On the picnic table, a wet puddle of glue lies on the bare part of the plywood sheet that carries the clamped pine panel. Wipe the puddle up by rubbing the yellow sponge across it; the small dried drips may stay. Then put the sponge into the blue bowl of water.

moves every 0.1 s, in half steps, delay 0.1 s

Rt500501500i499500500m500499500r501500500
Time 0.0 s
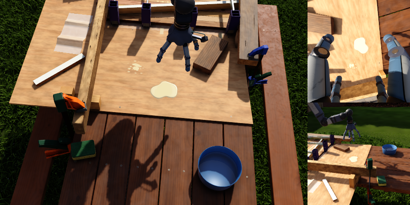C558 R528787490498600495409496459150t500414647i586500647m500586647r414500647e523745557

Rt500503500i495500501m500495501r505500501
Rt500507502i488500503m500490503r518500505
Rt500508502i488500503m500489503r518500505
Rt500508502i488500503m500490502r518500504
Rt500506501i491500501m500493501r518500502
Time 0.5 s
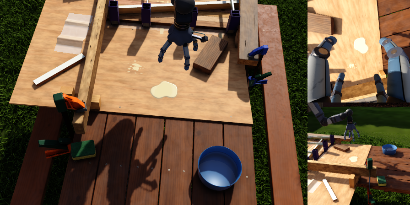C558 R528787490498600495409496459138t500422648i575500649m500576649r430500651e523745557

Rt500505500i493500500m500494500r518500501
Rt500505500i495500500m500494500r518500501
Rt500506500i494500500m500494500r518500500
Rt500507499i494500499m500494499r518500498
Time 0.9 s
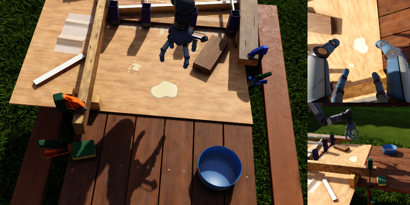C558 R528787490498600495409496459123t500429649i566500650m500568650r451500653e523745557

Rt500508499m500495499r518500497
Rt500509499i495500499m500495499r517500496
Rt500510498i495500499m500494499r517500495
Ri494500499m500494499r517500495
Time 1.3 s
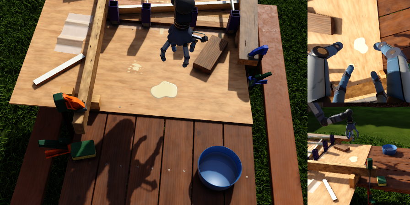C558 R528787490498600495409496459106t500439648i559500649m500561649r472500650e523745557

R501498488496504498500i495500499m500494499r516500494
R500494468492512494500i495500498m500495498r515500492
R499490448489520491500r515500492
R496486434483524491500m500498499r514500491
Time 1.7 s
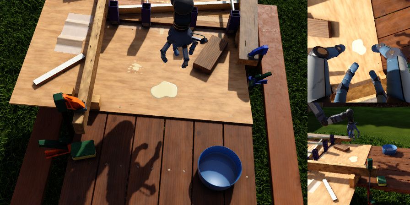C558 R528786485501600491406498465093t500445646i552500647m500554647r491500642e523744555

R490482427481528489500r514500490
R486480427481530489500r513500490
R482476429481530491500r512500489
R476476432480530493500r511500488
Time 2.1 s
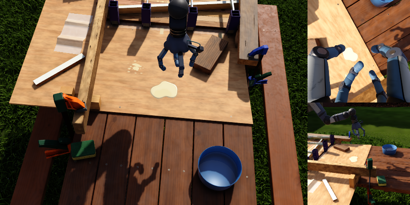C558 R526782469505597477401502486092t500445646i551500647m500553646r507500631e523740548

R470474434480530495500r511500488
R466474436480530497500r509500488
R460474439482532497500r506500490
R455472441482532497500r504500492
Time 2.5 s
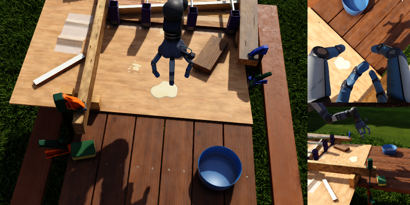C558 R519776455502593463401506508092t500445646i551500647m500553646r519500616e522736542

R453470445482532497500r502500493e502476470
R449470451482532499500r501500494
R445470457484532501500r500500494
R440472462484532503500r500500494
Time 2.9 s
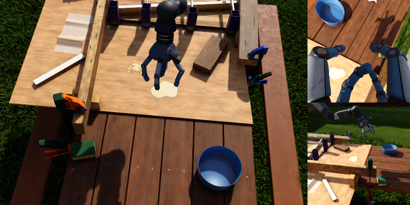C558 R508769443494587452406510531092t500445646i551500647m500553646r522500608e522731536

R440470466486534503500r500500494
R438470472486534505500r500500494
R435466478486534505500r500500495
R435468486488534505500r499500495
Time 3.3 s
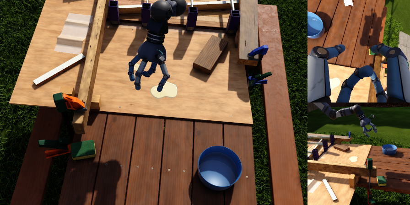C558 R494762436479581446416513553092t500445646i551500647m500553646r522500600e521726530

R432466490490534507500r499500495
R434464496490534507500r499500496
R434464502490534507500
R433466508492534508500
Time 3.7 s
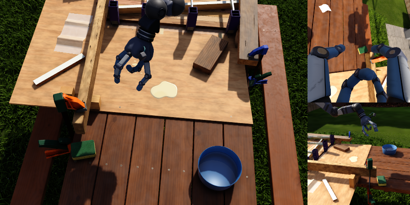C558 R479754435461575447431515571092t500445646i551500647m500553646r521500595e520720525

R435464516493536510500
R437464522493536510500
R445466523495532510500
R453472523497528510500
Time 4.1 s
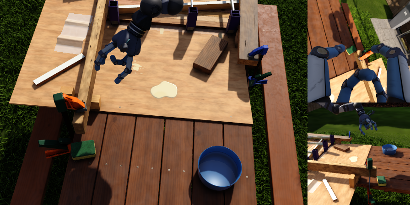C558 R464747439444570455451516586092t500445646i551500647m500553646r521500594e519714521

R471480516498518506500
R487492509
hold
hold
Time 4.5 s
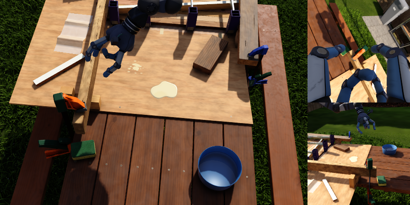C558 R459743442437567461460516590092t500445646i551500647m500553646r521500594e518710519

hold
B505500500
B517500500
B533500500
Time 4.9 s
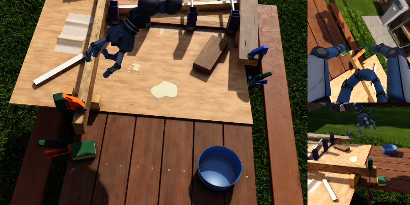C558 R459743441437567461460515590092t500445646i551500647m500553646r521500594e518711518

B546500499
B552500499
B551500500
B545500500
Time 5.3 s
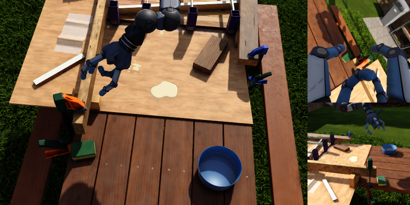C558 R457743421437567461460515590092t500445646i551500647m500553646r521500594e516711501

B532500500
B516500500
hold
hold
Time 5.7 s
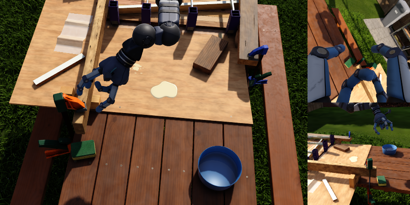C558 R455743409437567461460515590092t500445646i551500647m500553646r521500594e515710486

hold
hold
hold
hold
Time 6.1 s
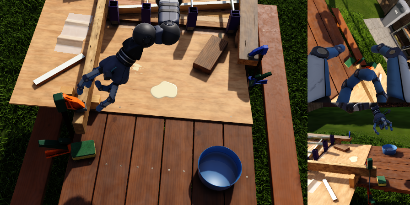C558 R456743410437567461460515590092t500445646i551500647m500553646r521500594e515710486

R500502500
R500508500e500508500
R500516500e500516500
R500524500e500524500
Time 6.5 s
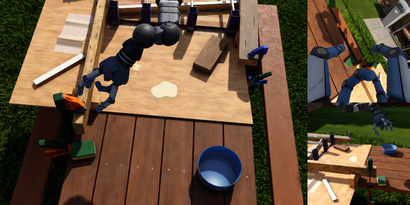C558 R456744410437567461460515590092t500445646i551500647m500553646r521500594e515711486

R500530500e500532500
R500538500e500538500
R500544500e500542500
R500550500e500546502
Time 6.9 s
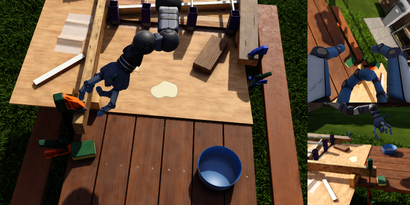C558 R456752409437567461460515590092t500445646i551500647m500553646r521500594e515718486

R500550500e500546502
R500544500e500542500
R500538500e500540500
R500538500e500540500
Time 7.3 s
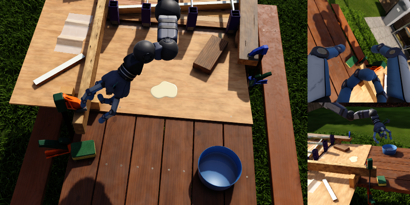C558 R456762410437567461460515590092t500445646i551500647m500553646r521500594e515728487

R500540500e500540500
R500542500e500540500
R500540500e500540500
R500538500e500540500
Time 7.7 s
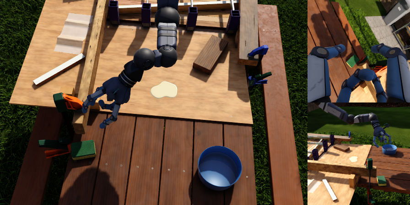C558 R456771410437567461460515590092t500445646i551500647m500553646r521500594e515737487

R500540500e500540500
R500540500e500540500
R500540500e500540500
R500538500e500540500
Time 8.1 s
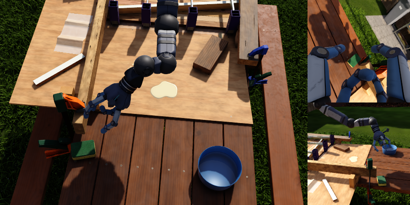C558 R456780410437567461460515590092t500445646i551500647m500553646r521500594e515745487

R500538500e500538500
R500538500e500538500
R500538500e500538500
R500538500e500538500
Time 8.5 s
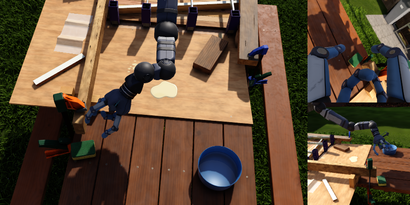C558 R456788410437567461460515590092t500445646i551500647m500553646r521500594e515754487

R500538500e500538500
R500538500e500538500
R500536500e500538498
R500542500e500542500
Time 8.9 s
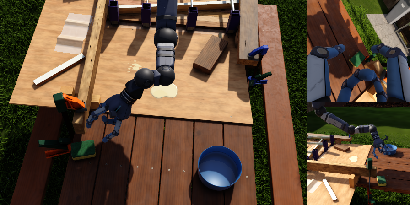C558 R455797410437567461460515590092t500445646i551500647m500553646r521500594e515762487

R500542500e500542500
R500540500e500540500
R500540500e500540500
R500540500e500540500
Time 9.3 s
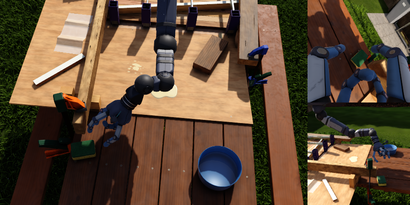C558 R456806409437567461460515590092t500445646i551500647m500553646r521500594e515771487

R500540500e500540500
R500540500e500540500
R500538500e500538500
R500536500e500538500
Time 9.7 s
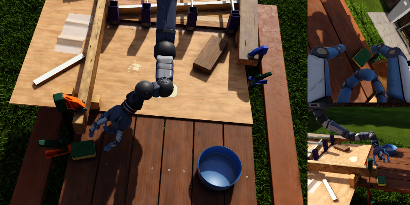C558 R456815410437567461460515590092t500445646i551500647m500553646r521500594e515780487

R500538500e500538500
R500538500e500538500
R500532500e500536498
R500524500e500530496
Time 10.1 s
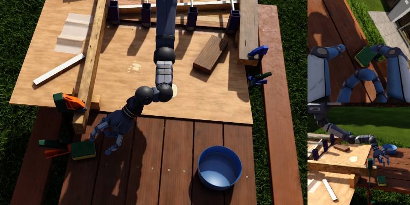C558 R455823410437567461460515590092t500445646i551500647m500553646r521500594e515788487

R500516500e500520496
hold
hold
hold
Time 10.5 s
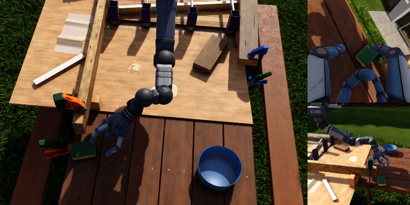C558 R455825410437567461460515590092t500445646i551500647m500553646r521500594e515793486

hold
R500502500
hold
R490512501502502500500
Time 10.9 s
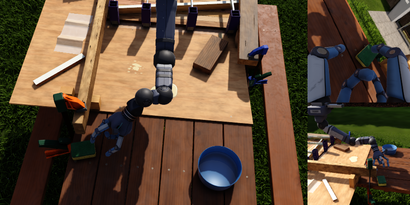C558 R455825410437567461460515590092t500445646i551500647m500553646r521500594e515793486

R474528504504504502500
R460540506504508500500
R454548505504514498500
R458542502502514498500
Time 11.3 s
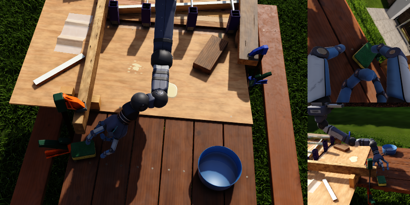C558 R449832411435568466465513593092t500445646i551500647m500553646r521500594e512793486

R464534500500508500500
R470530500500504500500
R474524500
R480518499
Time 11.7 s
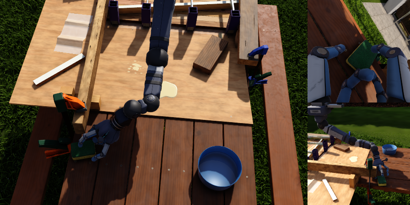C558 R441839411433568471471512595092t500445646i551500647m500553646r521500594e507789484

R482518499
R488514499
hold
R498500500
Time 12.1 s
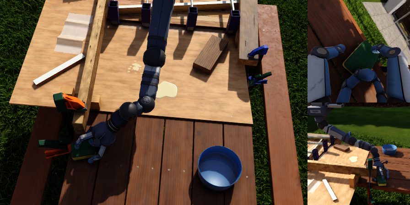C558 R438842411433568470470512595092t500445646i551500647m500553646r521500594e505787484

hold
hold
hold
Rt500514500i488500500m500487500
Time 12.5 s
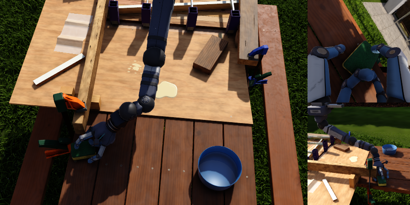C558 R438842411433568470470512595092t500445646i551500647m500553646r521500594e504787484

Rt500517502m500492503
Rt500517502i489500501m500492503
Rt500517500i489500500m500491501
Rt500516499i490500500m500488500
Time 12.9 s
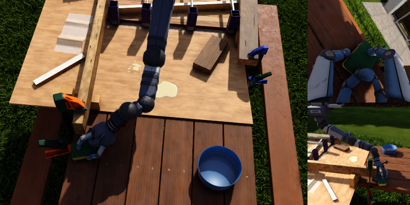C558 R438842411433568470470512595066t500463648i540500647m500545649r521500594e504788484

Rm500487499
Rm500487499
Rm500487498
Rm500486498
